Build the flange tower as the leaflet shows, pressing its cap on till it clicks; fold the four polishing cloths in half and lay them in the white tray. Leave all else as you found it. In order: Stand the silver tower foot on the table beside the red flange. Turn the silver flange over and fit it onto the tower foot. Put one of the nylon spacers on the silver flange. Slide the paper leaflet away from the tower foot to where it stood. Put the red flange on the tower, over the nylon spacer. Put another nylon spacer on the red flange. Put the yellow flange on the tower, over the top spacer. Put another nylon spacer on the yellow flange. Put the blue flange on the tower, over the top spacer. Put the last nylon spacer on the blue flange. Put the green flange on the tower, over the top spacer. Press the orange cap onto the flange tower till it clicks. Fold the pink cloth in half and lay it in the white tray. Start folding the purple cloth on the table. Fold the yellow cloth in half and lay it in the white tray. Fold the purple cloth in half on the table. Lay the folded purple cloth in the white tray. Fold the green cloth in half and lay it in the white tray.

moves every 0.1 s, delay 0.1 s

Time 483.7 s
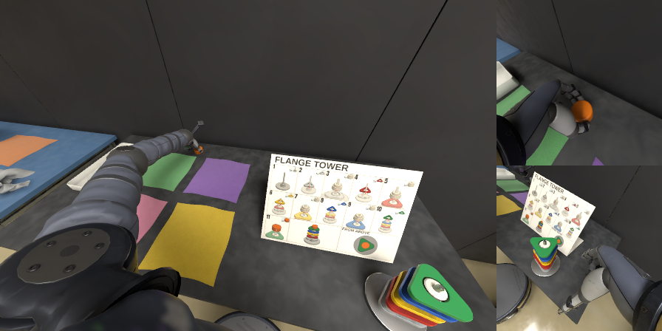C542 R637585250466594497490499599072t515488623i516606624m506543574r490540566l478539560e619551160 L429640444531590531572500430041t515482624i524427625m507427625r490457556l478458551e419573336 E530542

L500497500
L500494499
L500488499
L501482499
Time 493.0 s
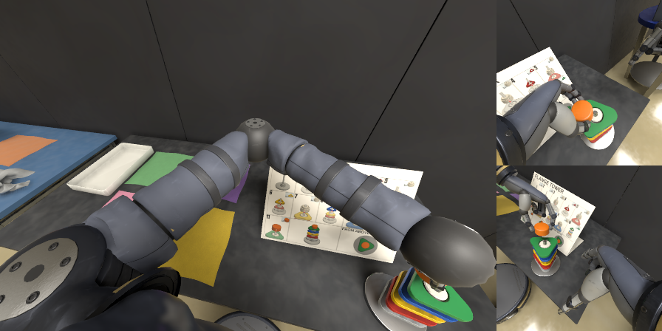C542 R636585250466594497490499599072t515488623i516606624m506543574r490540566l478539560e619551160 L591591276536590474441500419041t516482624i523426625m506427625r490457556l478458551e504550328 E530542

L503501497
L507503494500500501500
L509505492
L510505492501500501500
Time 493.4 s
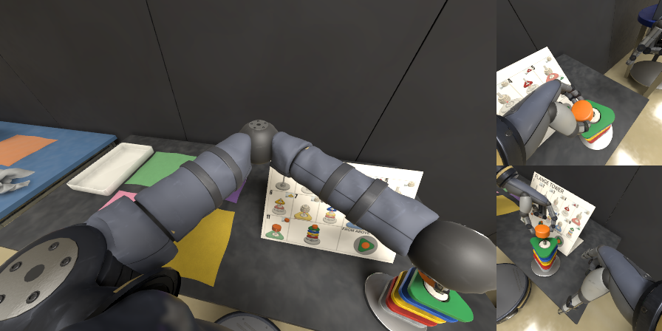C542 R637585250466594497490499599072t515488623i516606624m506543574r490540566l478539560e619551160 L593592275535590474441500419041t516482624i523426625m506427625r490457556l478458551e506550327 E530542

L509504492
L508503493
L505502496
hold
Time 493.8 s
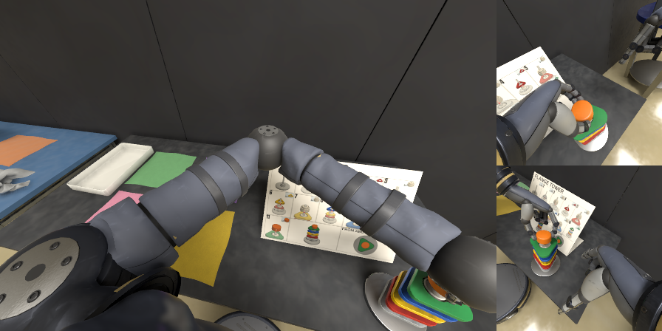C542 R636585250466594497490499599072t515488623i516606624m506543574r490540566l478539560e619551160 L597594271534591475441500419041t516482624i523426625m506427625r490457556l478458551e510551323 E530542

Lt500477495i499512498
hold
hold
hold
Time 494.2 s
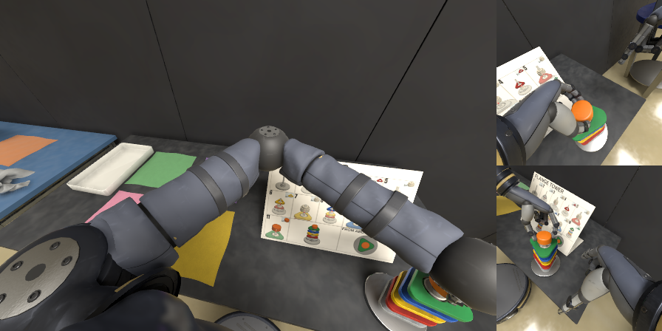C542 R636585250466594497490499599072t515488623i516606624m506543574r490540566l478539560e619551160 L597594271534591475441500419041t515482624i523426625m506427625r490457556l478458551e511552322 E530542

L499501500
L499502500
L500502500
L500502500
L500502500
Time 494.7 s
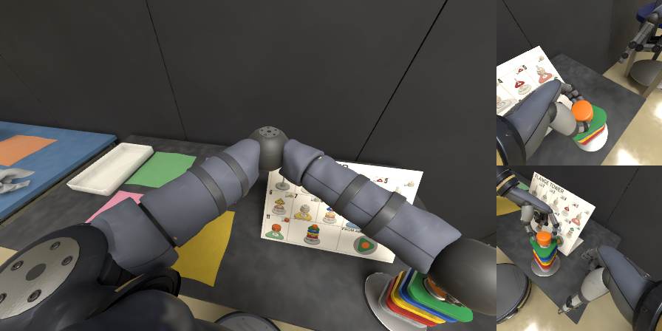C542 R636585250466594497490499599072t515488623i516606624m506543574r490540566l478539560e619551160 L597595271534591475441500419041t515482624i523426625m506427625r490457556l478458551e511552322 E530542

L500502500
L500502500
L499502500
L499502500
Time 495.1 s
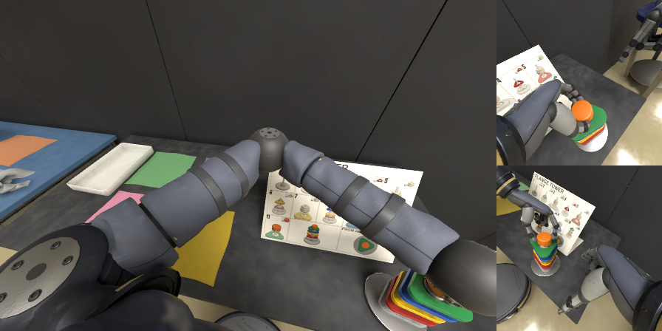C542 R636585250466594497490499599072t515488623i516606624m506543574r490540566l478539560e619551160 L597596271534591475441500419041t515482624i523426625m506427625r490457556l478458551e511553322 E530542

L499502500
L500502500
L500502500
L500502500
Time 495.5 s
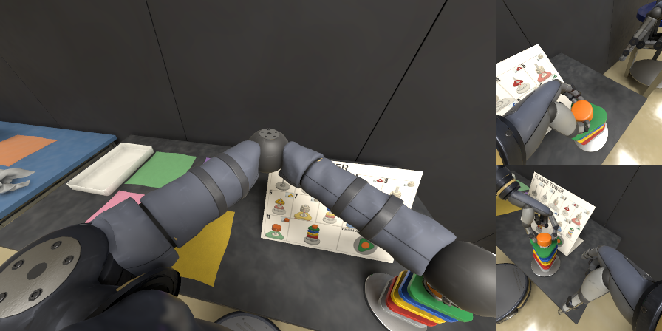C542 R636585250466594497490499599072t515488623i516606624m506543574r490540566l478539560e619551160 L597597271534591475441500419041t515482624i523426625m506427625r490457556l478458551e510553323 E530542

L500502500
L499502500
L499502500
L500502500
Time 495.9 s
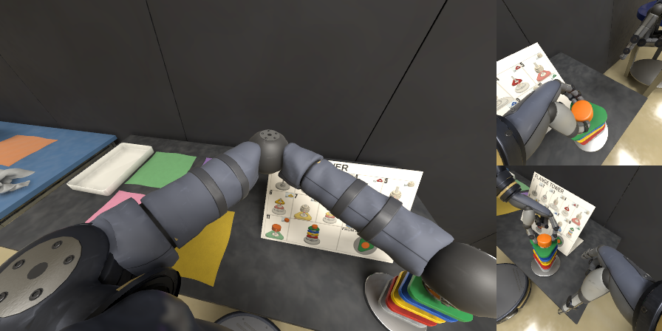C542 R636585250466594497490499599072t515488623i516606624m506543574r490540566l478539560e619551160 L597598271534591475441500419041t515482624i523426625m506427625r490457556l478458551e510554323 E530542

L500502500
L500502500
L499502500
L499502500e500496501
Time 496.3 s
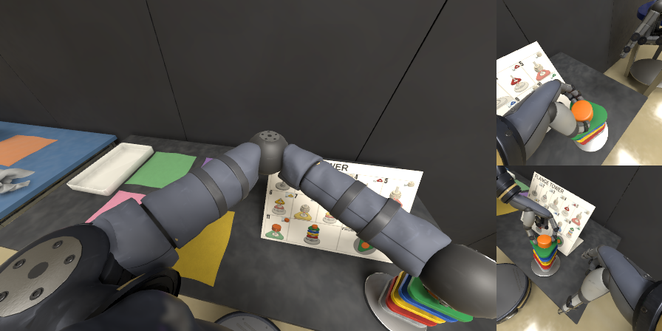C542 R636585250466594497490499599072t515488623i516606624m506543574r490540566l478539560e619551160 L597599271534591475441500419041t515482624i523426625m506427625r490457556l478458551e511555322 E530542

Le500497500
L500502500
hold
L500500500
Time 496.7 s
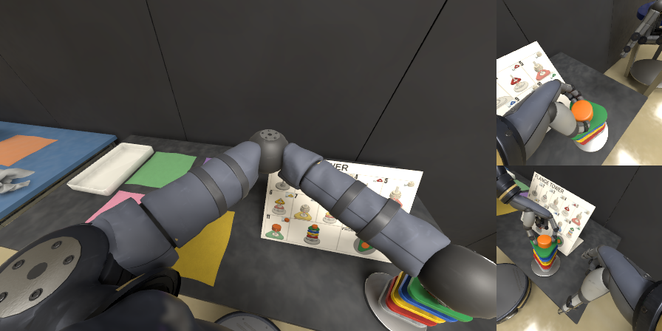C542 R637585250466594497490499599072t515488623i516606624m506543574r490540566l478539560e619551160 L597599271535590475441500419041t515482624i523426625m506427625r490457556l478458551e511554323 E530542

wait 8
L499502500t503467490i498516496m499516494
L499504500t504460486i498520494m499520492
L500507500t504459485i498522494m499521492
L500508500
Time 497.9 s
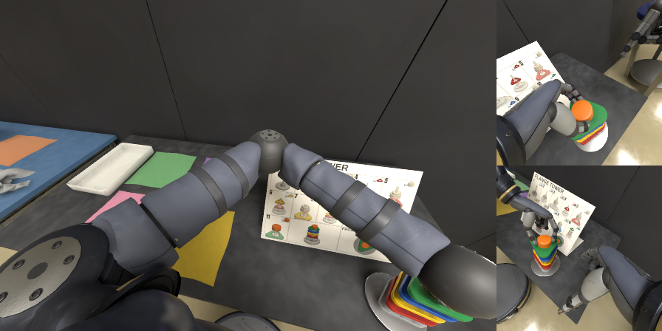C542 R637585250466594497490499599072t515488623i516606624m506543574r490540566l478539560e619551160 L597599271535590475441500419040t515482624i523427625m506427625r490457556l478458551e511554323 E530542

L499508500t503459485
L499509500
L500510500
hold
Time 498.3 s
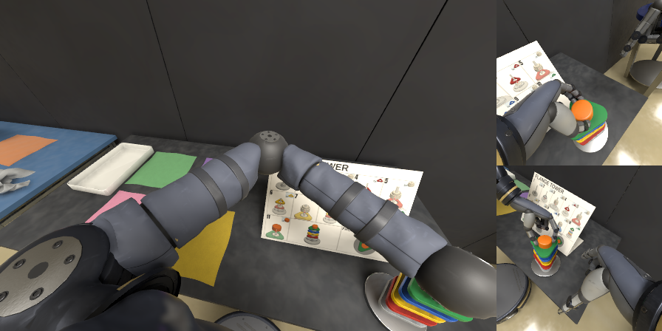C542 R637585250466594497490499599072t515488623i516606624m506543574r490540566l478539560e619551160 L598600272535590475441501420039t516481624i524427625m506427625r490457556l478458551e511555323 E530542

L500510500
hold
L500511500
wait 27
L500508500
L500505500
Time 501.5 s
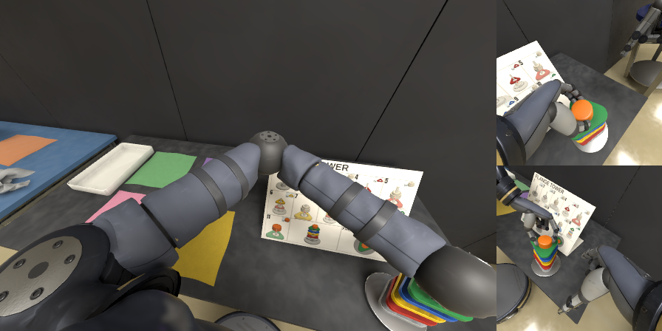C542 R637584250466594497490499599072t515488623i516606624m506543574r490540566l478539560e619551160 L598600272536590475441501420039t517481624i524427625m506427624r490457556l478458551e511555323 E530542

L500503500
L500500500
L500497500
L500495500
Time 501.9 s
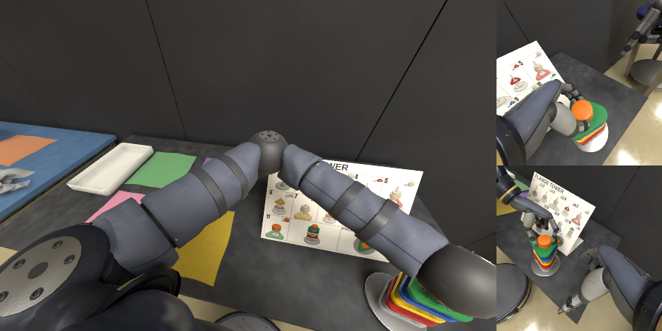C542 R636585250466594497490499599072t515488623i516606624m506543574r490540566l478539560e619551160 L597600272535590475441501420039t516481624i524427625m506427625r490457556l478458551e510554323 E530542

L499493500
hold
L499495500t505458484
L499497500
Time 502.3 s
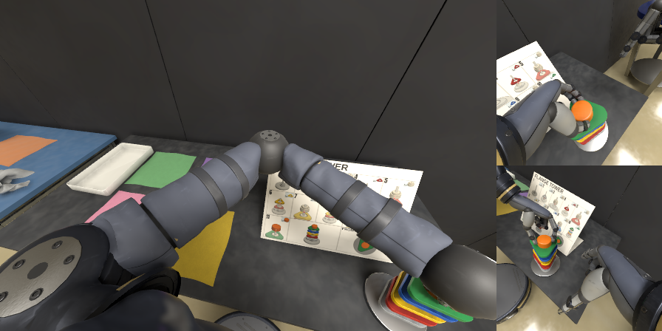C542 R636585249466594497490499599072t515488623i516606624m506543574r490540566l478539560e618551160 L597599271534591475441500419040t514482624i524427625m505427625r490457556l478458551e510554322 E530542

hold
L499498500
hold
Lt506458484
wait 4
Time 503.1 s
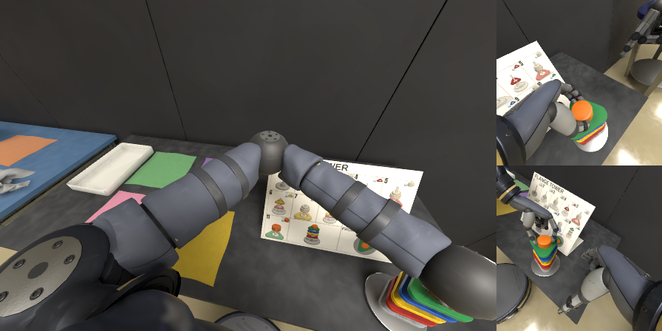C542 R636585250466594497490499599072t515488623i516606624m506543574r490540566l478539560e619551160 L597599271534591475441500419040t515482624i524427625m505427625r490457556l478458551e511554322 E530542

L499499500
hold
hold
hold
L499500500t507458484
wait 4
Lt503476494i498512497m500512496
Lt500498500i500501500m500501500
Lt500501500i500499500m500499500
Lt500502500i500498500m500498500
Lt500503500i500497500m500497500
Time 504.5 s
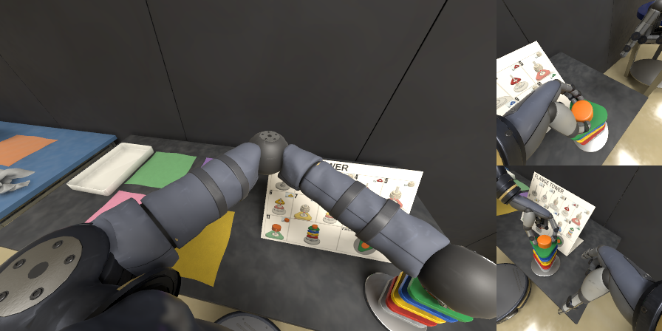C542 R636585250466594497490499599072t515488623i516606624m506543574r490540566l478539560e619551160 L597599271534591475441500419044t516484625i524425626m506426625r490457556l478458551e510554322 E530542

Lt500507499i500493500m500493500r500501502l500501501
Lt500513499i500485500m500485500l500502504
L500500500t500512500i500487500m500486500r500502506l500501503
Lt500507500m500491500r500501504l501501505
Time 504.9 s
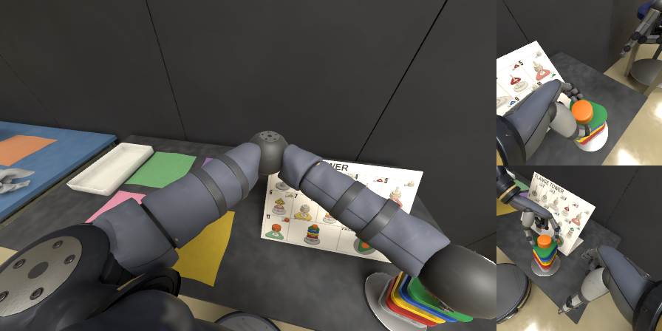C542 R636585250466594497490499599072t515488623i516606624m506543574r490540566l478539560e619551160 L597599271534591475441500419064t515493624i524414626m506415625r490458558l478460553e511555323 E530542

hold
Lr500500502l500500503
Lr500500502l500500502
Ll500500502
Lr500500502
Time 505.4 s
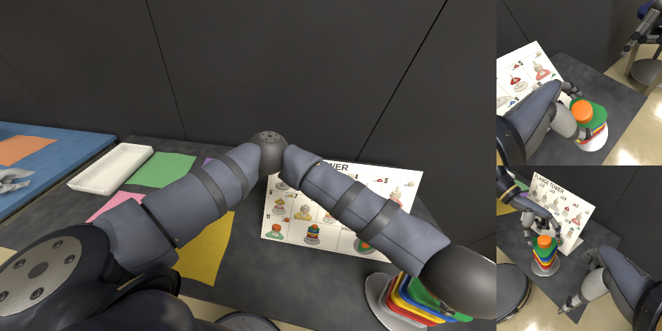C542 R636585250466594497490499599072t515488623i516606624m506543574r490540566l478539560e619551160 L597599271534591475441500419073t515497624i524409626m506409625r490459564l478460558e511555322 E530542

Lr500500502
Ll500501501
Lr500501501
Lr500501501
hold
L498496501
L494488504
L488480507
